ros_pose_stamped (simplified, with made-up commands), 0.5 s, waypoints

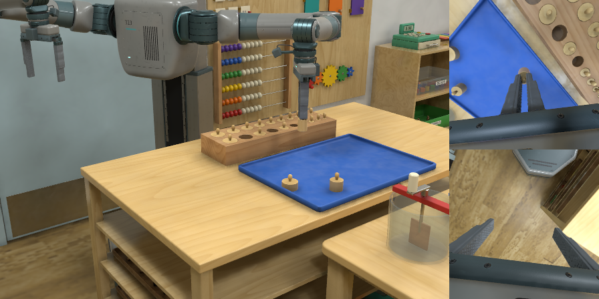R 510 -109 1017, 0 0 -100, 0 100 0, 128. L 216 682 915, 1 1 -100, -85 -53 -1, 11. Base. Camera 1788 1304 1432, -81 -47 -35, -49 87 -1
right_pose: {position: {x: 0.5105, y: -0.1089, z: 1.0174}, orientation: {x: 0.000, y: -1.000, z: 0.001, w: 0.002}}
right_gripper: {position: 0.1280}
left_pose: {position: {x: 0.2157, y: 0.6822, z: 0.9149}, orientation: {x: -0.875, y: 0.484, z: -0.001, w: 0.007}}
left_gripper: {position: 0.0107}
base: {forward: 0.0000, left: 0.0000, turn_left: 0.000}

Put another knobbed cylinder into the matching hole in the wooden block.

right_pose: {position: {x: 0.5103, y: -0.1091, z: 1.0174}, orientation: {x: 0.000, y: -1.000, z: 0.001, w: 0.001}}
left_pose: {position: {x: 0.0883, y: 0.6033, z: 0.9143}, orientation: {x: -0.875, y: 0.483, z: -0.001, w: 0.001}}
left_gripper: {position: 0.0000}
